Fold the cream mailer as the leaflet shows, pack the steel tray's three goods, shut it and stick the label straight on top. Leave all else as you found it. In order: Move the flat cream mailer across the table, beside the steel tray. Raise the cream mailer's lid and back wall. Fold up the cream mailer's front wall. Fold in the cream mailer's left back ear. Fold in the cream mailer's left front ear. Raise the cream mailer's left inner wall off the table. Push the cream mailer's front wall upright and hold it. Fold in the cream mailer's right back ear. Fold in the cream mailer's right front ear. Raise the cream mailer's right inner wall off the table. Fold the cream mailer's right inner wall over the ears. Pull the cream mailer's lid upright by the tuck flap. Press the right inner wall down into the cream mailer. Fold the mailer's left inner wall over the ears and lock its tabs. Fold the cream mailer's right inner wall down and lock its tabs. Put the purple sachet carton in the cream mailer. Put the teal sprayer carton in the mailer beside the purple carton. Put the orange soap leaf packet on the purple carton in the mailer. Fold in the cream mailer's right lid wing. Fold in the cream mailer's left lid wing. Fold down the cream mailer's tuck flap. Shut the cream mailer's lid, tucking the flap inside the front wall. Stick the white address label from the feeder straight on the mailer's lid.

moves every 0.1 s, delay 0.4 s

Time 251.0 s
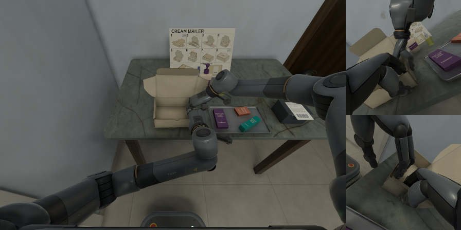C549 R531636371501600501400501497005t516537622i525558623m506559623r486560620e592550308 L529628349501591542508542409047t517484624i527419624m506423624r485422621e447615276 E500550

Rt503516494i500492497m500492496 L498521506i499512500
Li499512499
Li499513499
Rt503515495i500493498 L497520505t500499500i499509499m500501500r500501500
R499503501t501507498i500497499m500497498r500499500 L496508502494500502500t500495500i499507500m500505500r500505500
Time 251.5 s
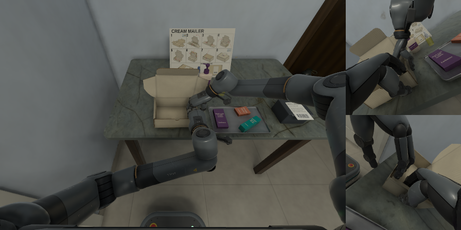C549 R530636371501600501400501497005t516537622i524558624m506558623r486560620e592550308 L529628349501591542508542410047t517484624i527419625m506423624r485422621e447615276 E500550

R499501501t500499500i500501500m500501500r500501500 L495490499496500502500i499506500
R500499501r500501500 L493477498i500505500
R501497500t500498500i500502500m500502500r500502500 L488471497497501501500t500500499m500500501
R501497499t500498500i500502500m500502500r500503500 L475479499495503501500t500496499i500503499m500501500e481496505
R500498500t500497500i500504500m500504500r500504500 L460490503493504501500t500501500i500501500m500501500e465495503
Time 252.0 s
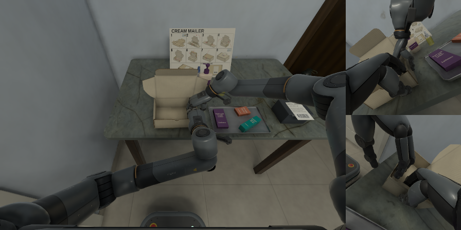C550 R530636370501600500400501497006t516537622i525558624m506559623r486560620e592550306 L527627348500591541507541409042t517482624i526421625m506426624r485425621e447615275 E500550

R499489500t500489501i501510501m500510501r499510500 L452497506491505502500t500496500i500503500e460496497
R499476499t501484501i501515501m500516502r499512501 L449499507491505502500t500501500i500501500m500499500e462497492
R501467498t501480501i502518501m500518502r499513501 L450498505491505502500m500499500e464496489
R502467497t501480500i502519500m500519501r499515501 L451497505491504502500e466494489
R510472499500502500500t500486500m500512500r499514500 L451497506492504501500e467493489
